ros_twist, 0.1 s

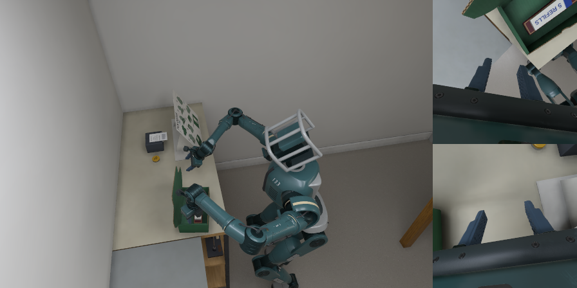R 548 -272 114, 55 -24 -80, 4 -95 31, 65. L 515 158 217, 8 -7 -99, -81 -59 -2, 45. Base. Camera 424 957 1464, -3 -71 -70, -100 8 -4

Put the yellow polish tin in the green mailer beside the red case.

right_twist: {linear: {x: 0.214, y: -0.152, z: -0.027}, angular: {x: 0.30, y: -0.71, z: -1.00}}
right_gripper: {position: 0.065}
left_twist: {linear: {x: 0.175, y: -0.028, z: 0.024}, angular: {x: 0.07, y: 0.13, z: -1.28}}
left_gripper: {position: 0.040}
cmd_vel: {linear: {x: 0.000, y: 0.000}, angular: {z: 0.00}}
